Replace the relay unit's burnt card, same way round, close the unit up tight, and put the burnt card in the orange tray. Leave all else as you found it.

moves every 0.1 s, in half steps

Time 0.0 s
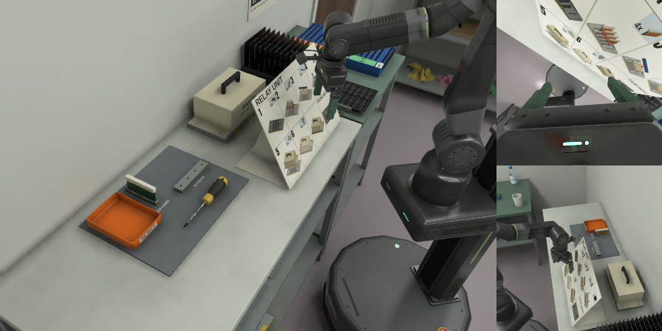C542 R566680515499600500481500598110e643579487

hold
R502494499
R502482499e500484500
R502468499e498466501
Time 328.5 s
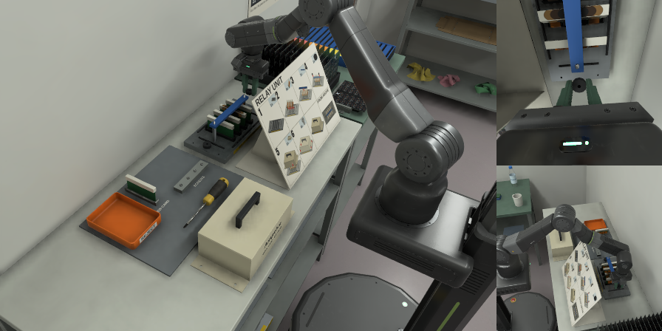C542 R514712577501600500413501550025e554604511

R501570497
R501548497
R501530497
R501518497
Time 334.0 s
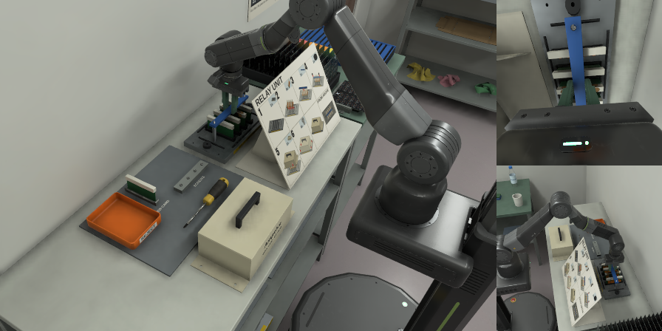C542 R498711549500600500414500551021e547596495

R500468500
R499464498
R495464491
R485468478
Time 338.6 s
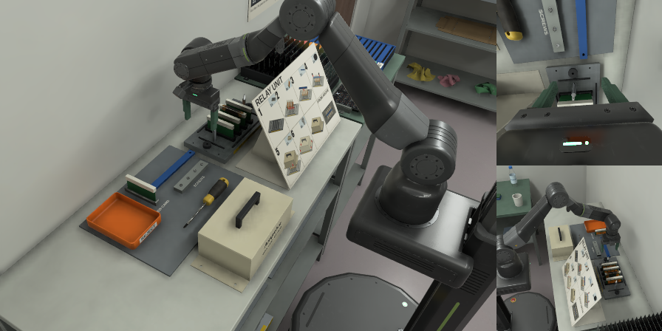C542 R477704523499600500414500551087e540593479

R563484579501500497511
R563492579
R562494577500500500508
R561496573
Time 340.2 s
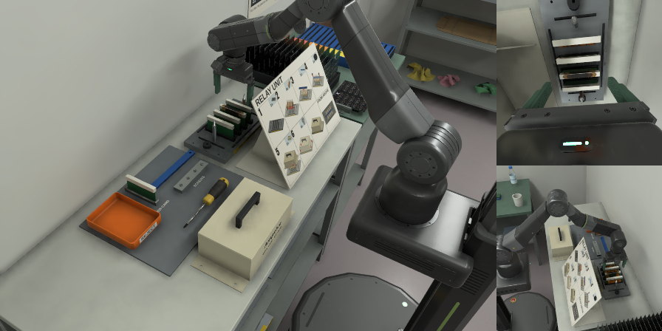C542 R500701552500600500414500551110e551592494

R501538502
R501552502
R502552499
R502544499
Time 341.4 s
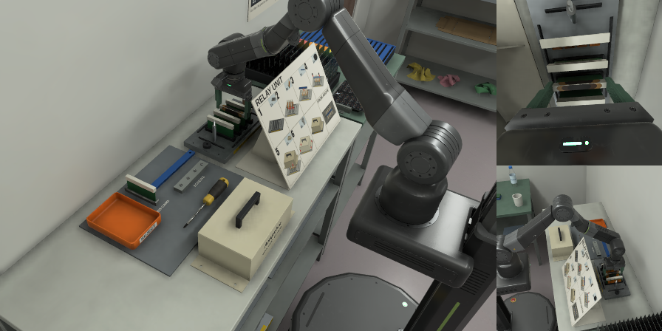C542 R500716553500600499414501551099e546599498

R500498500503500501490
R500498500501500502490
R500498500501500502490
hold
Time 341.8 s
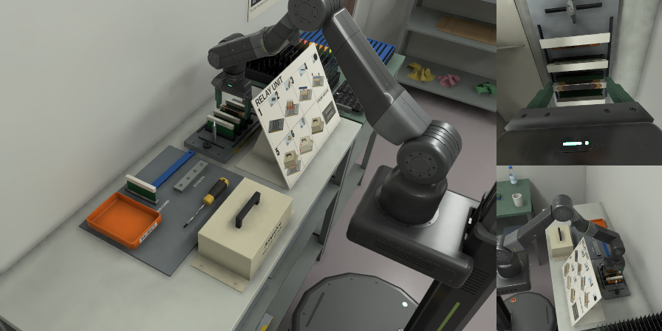C542 R500716553500600500414500551099e546599498

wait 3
R500492500
R500484500
R500472500
R500458500
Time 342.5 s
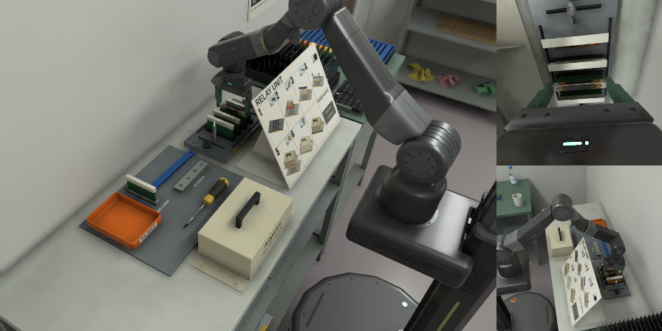C542 R500713553500600499414501551099e547598498

R500438500
R500432500
R499432498
R498436494
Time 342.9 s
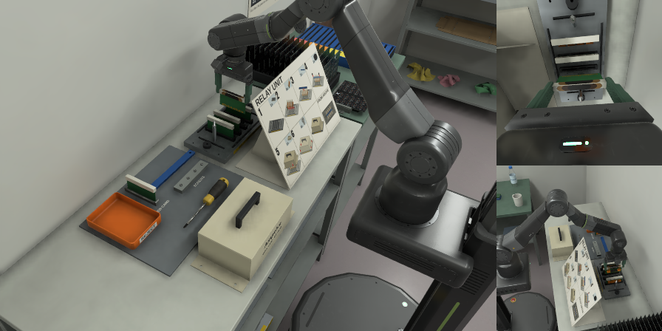C542 R500701553499600500414499551099e551591494

R486440473
R471444449
R458464426
R449488412
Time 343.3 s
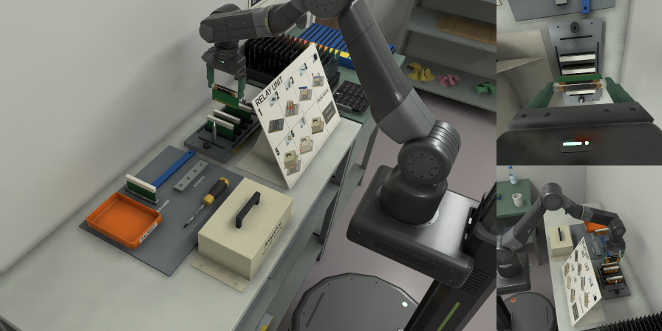C542 R494690544500600500414499551099e552586487

R444500406
R444500406500498500500
R445502407
R445504407
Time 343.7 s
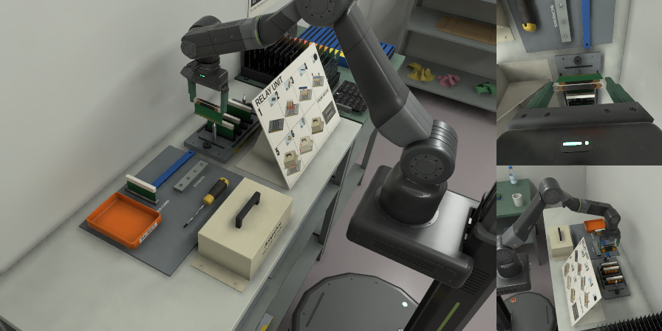C542 R480691521500600501414500551099e547586477

R445508407
R445510409
R445512409
R445514409
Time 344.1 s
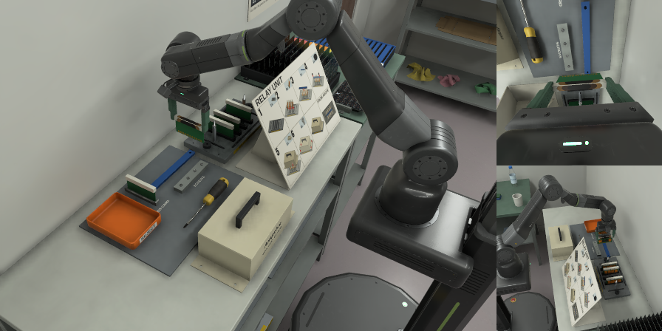C542 R468694501500600500414500551099e541588467

R445512409500498500500
R447512409
R447512409
R445512409
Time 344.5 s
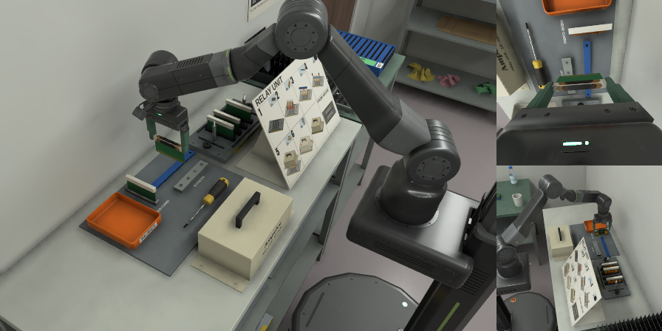C542 R456697482501600501413500550099e534594457

R445512409
R445514409498498501500
R446516411
R449520412
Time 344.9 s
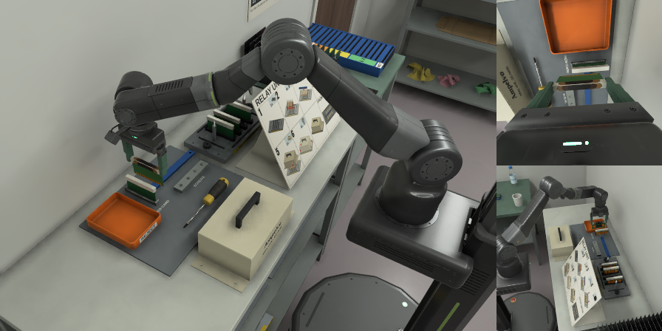C542 R443700462501600500413500549099e527602447

R453528417
R459534428
R471532449
R483522470
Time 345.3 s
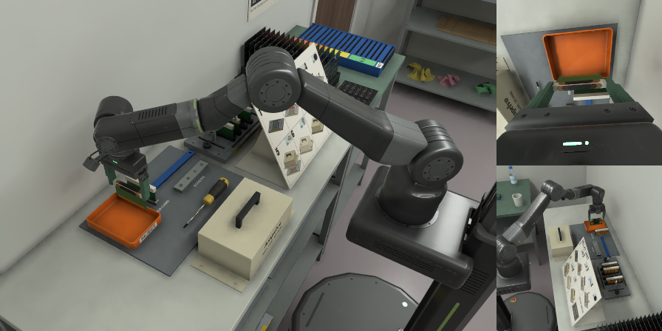C542 R435707449501600500413500549099e521613439

R493508488
R500500496
hold
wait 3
R503496503
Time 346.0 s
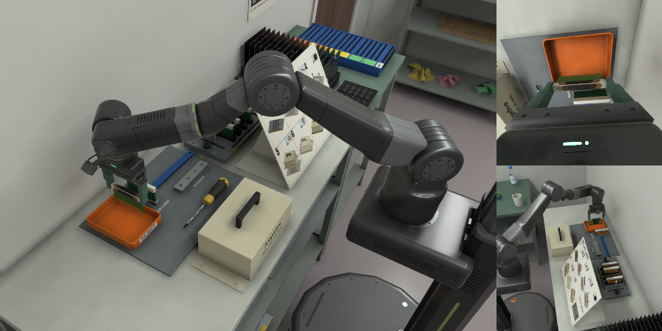C542 R434708447500600500413500549099e520615438

hold
hold
R503498501
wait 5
R501518502
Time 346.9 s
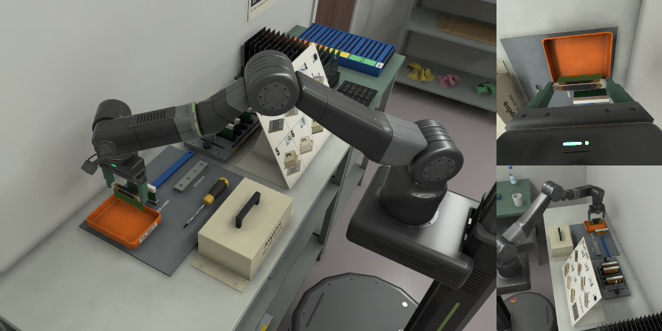C542 R434708448500600500413500549099e520615438

R500536504
R500542504
R501534502
R504528499501498502500
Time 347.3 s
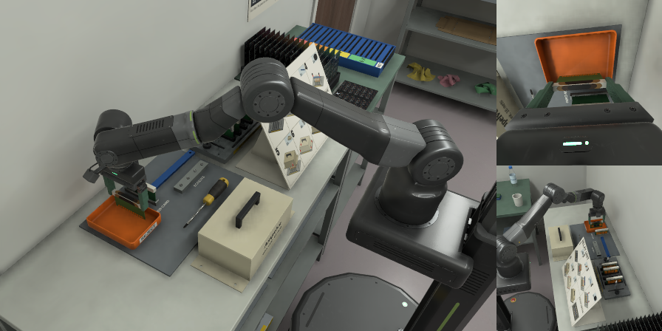C542 R434716448500600500413500549099e518620438

R504518499
R503508501
hold
hold
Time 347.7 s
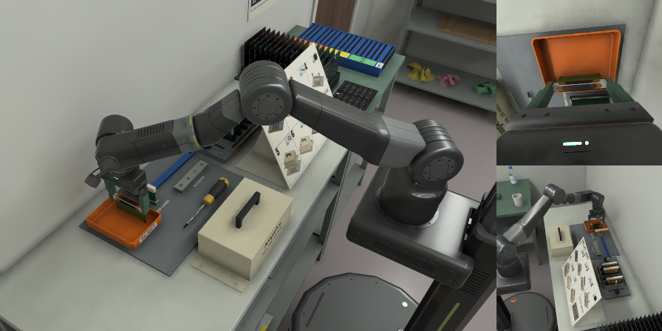C542 R434719448500600500413500549099e517621438

R496502489500500500508
R489504476
R485510469
R485518469
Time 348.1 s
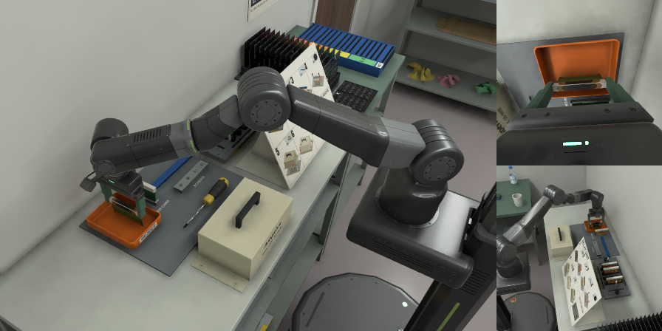C542 R431719444500600500413500549100e516624436

R487526471
R488534474500500500500
R492538479
R496536484
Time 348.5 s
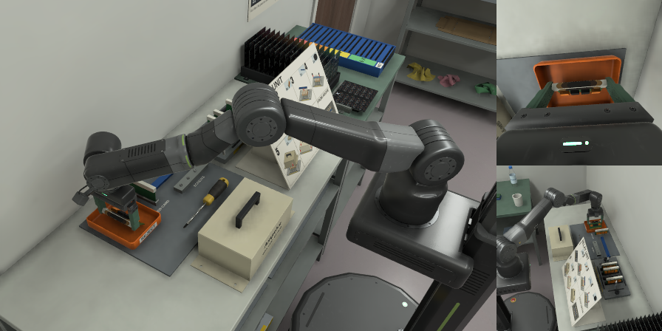C542 R428725438500600501413500549100e514631432

R498534490
R500530494
R500518496
hold
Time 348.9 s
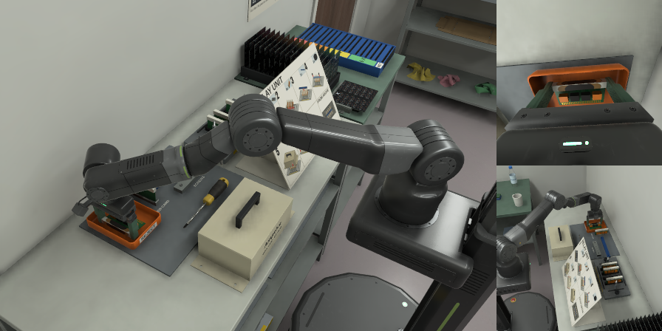C542 R427731437500600501413500549100e513636431

hold
hold
R503500501498500501510
hold
hold
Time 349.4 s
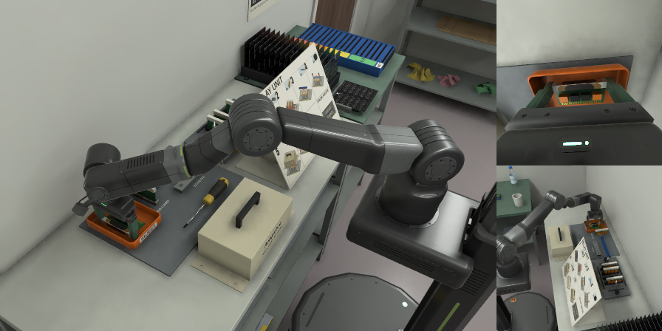C542 R427731436500600500413500549100e513636431

hold
hold
hold
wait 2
R503478501
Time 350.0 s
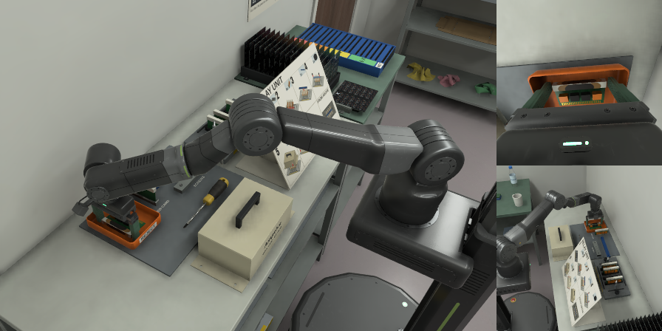C542 R427730437500600500413500549110e513636432

R503456503500506500490
R507436514500524500500
R515434529500546500472
R519440546500570500500
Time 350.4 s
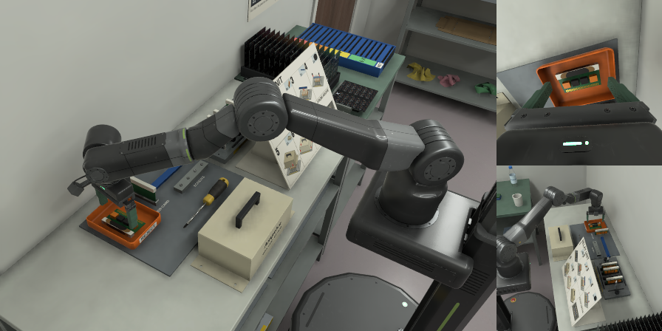C542 R429718441499600500427500568104e515628433

R521452558500588500460
R523464564500596500471
R523470564500596500476
R525474563499594498500
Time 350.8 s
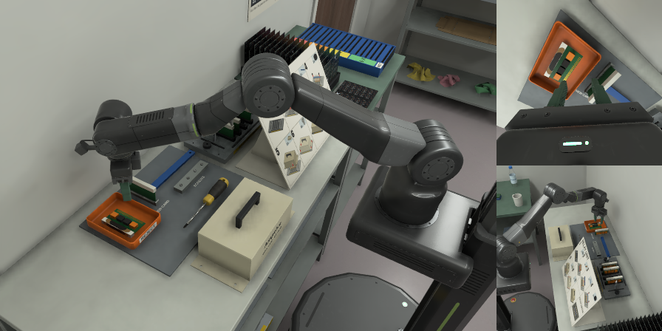C542 R433711454500600500489500599047e518618440

R525478563499590498489
R522482554502578499500
R518484542502562499496
R513488529500542500500
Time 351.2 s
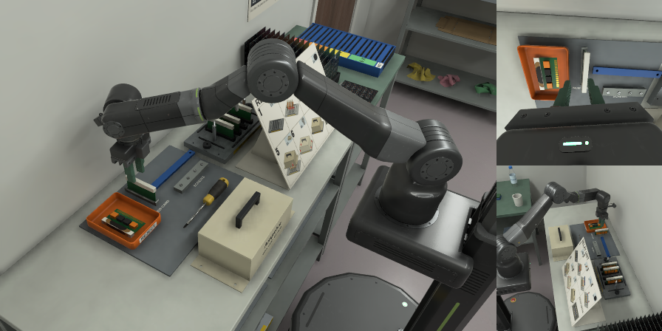C542 R437707465500600500541500591032e520613446

R508492521500528500500
R506496511500514500500
hold
hold
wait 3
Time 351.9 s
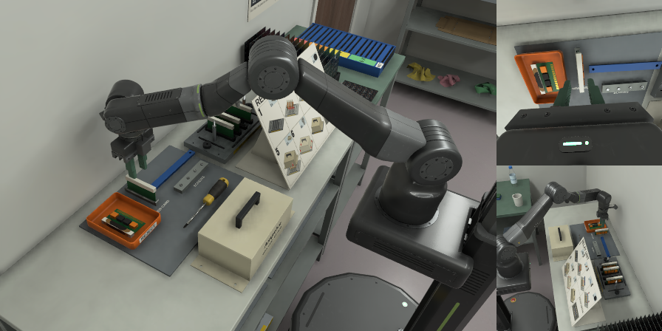C542 R438707467500600500549500587032e521612448

hold
R503514503
R504532505
R503544508
R502544506
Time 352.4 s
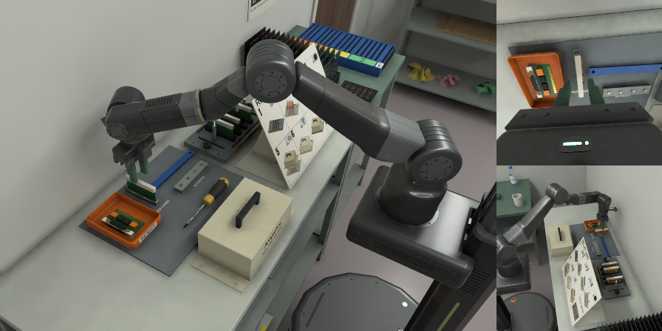C542 R438713467500600500549500587032e519615449

R503538503
R504526500
R503512501
hold
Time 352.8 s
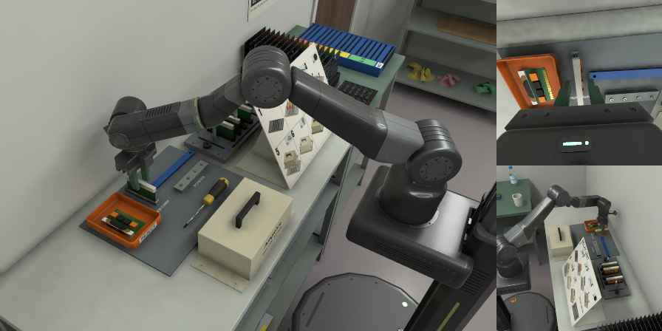C542 R438719468500600500549500587032e518618449

hold
R503496501500500500468
hold
hold
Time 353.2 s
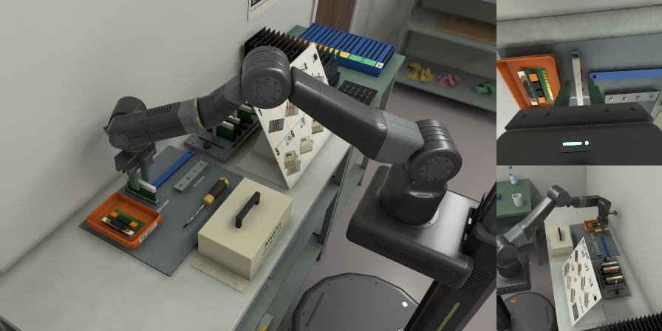C542 R438719468501600500549500587032e518618449

hold
hold
hold
hold
hold
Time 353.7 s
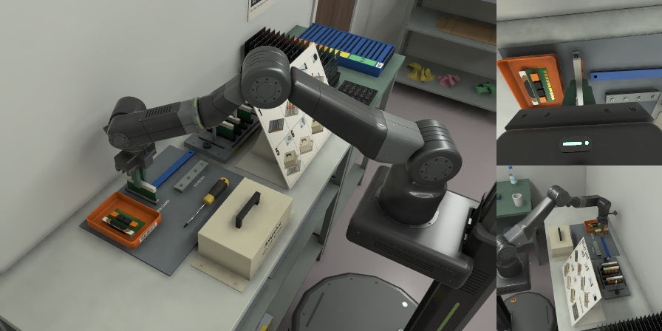C542 R438719468500600500549500587011e518618449

R504474500
R507450506
R520434525
R536434544
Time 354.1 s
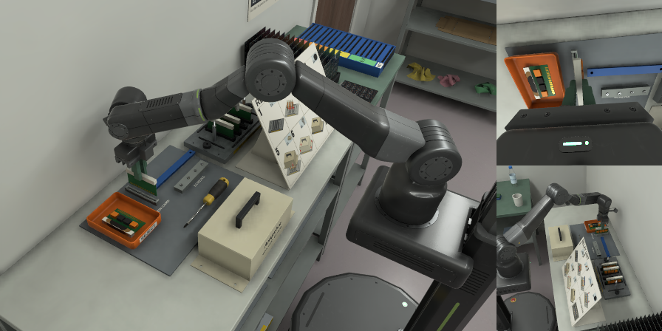C542 R439711470500600500549500587011e521613450

R549446565
R558460577
R563468583500502500500
R563468583
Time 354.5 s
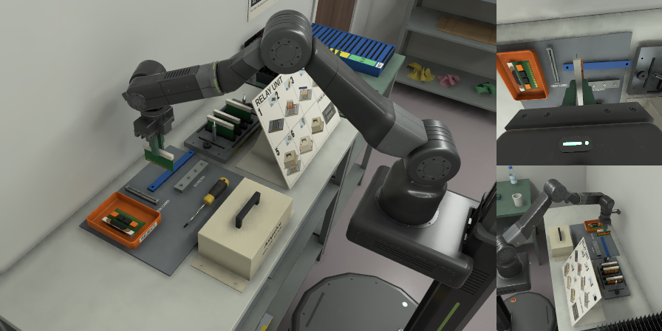C542 R449703483500600500549500587011e528601458

R562468582
R562468582
R563470583
R563470583
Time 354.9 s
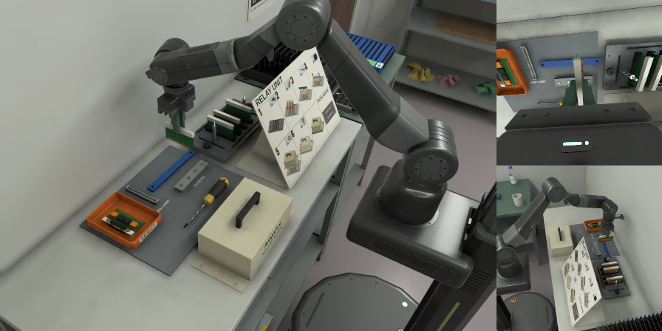C542 R464696503500600500550500587011e537593467

R560472582500502500500
R562476582
R563484583
R563490585
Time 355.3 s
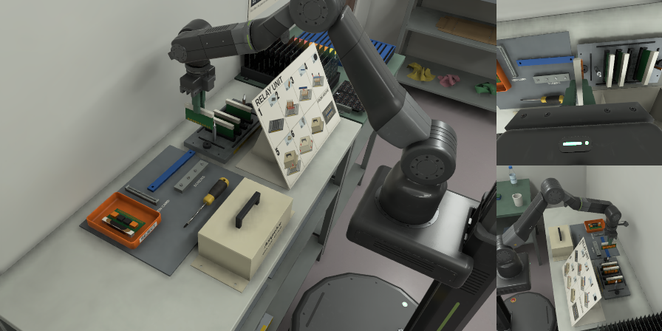C542 R477691521500600500550500586011e544588476

R563494585
R565498585
R565498585
R563500583502502499500
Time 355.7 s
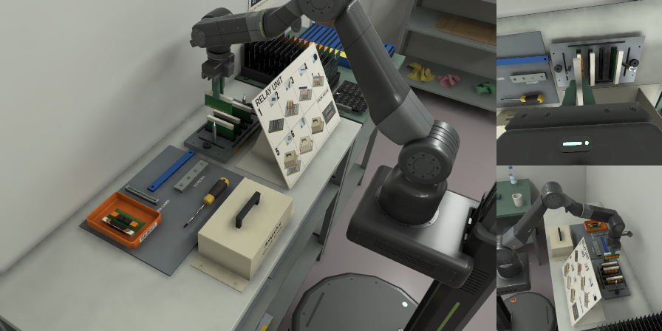C542 R489691537500600500550500586011e550587485

R555504574
R546514560
R528522536500500500500
R514524514
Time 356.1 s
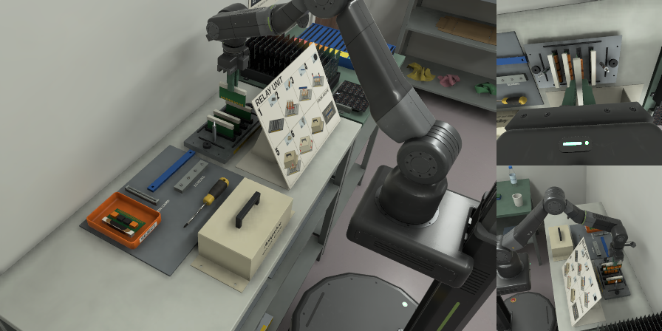C542 R500694553500600500551500586011e553589493

R503514501
hold
R501498497
hold
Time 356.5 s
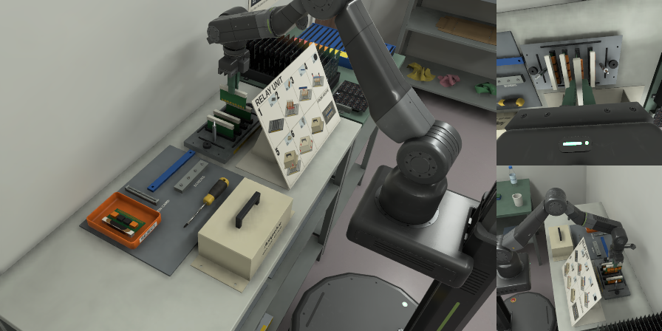C542 R500696553500600500551500586011e552590494

hold
hold
R500498496
hold
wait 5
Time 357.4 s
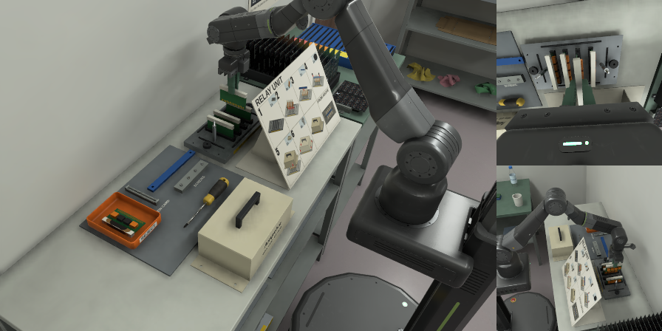C542 R500696553500600500551500586011e552590493

R502518499
R504538499
R504554499
R502556499
